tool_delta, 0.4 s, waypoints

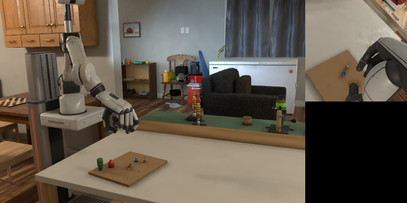R -145 398 1233, 0 100 1, 98 1 -19, 20, tips 24 37 154, 24 96 157, 9 62 105, -14 57 94, -30 55 85. Base. Camera 535, -1 21 98, 100 3 0

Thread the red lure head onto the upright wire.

R418467563500499492501t500499501i500500500m500500500r500501499l500500500 B500500500
